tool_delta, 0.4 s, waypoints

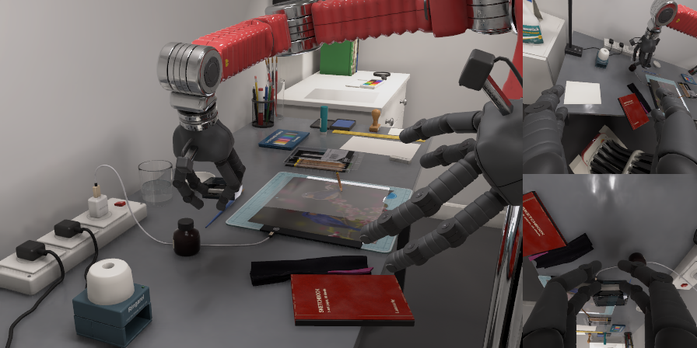R -82 351 842, 9 95 29, -97 2 23, 22, tips 18 -19 146, 18 19 146, -18 21 147, -18 -21 147. L 139 194 476, -63 57 53, 40 -34 85, 126, tips 18 74 147, 18 -74 147, -18 -74 147, -18 74 147. Camera 1264, 0 35 94, 100 0 0

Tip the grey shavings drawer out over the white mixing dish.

R442537515514508544499t500500500i500500500m500476491r500523491 L500500500
